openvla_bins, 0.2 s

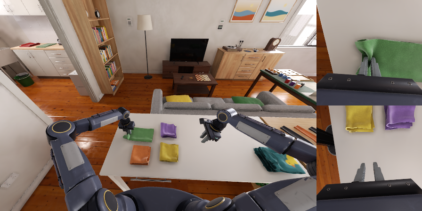R 280 209 661, -25 72 65, 4 -66 75, 22. L -235 218 850, 0 75 66, 100 6 -7, 8. Base. Camera 1596, 0 -75 -66

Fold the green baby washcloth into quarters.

128 128 128 128 128 128 50 128 128 128 128 128 128 10 128 128 128
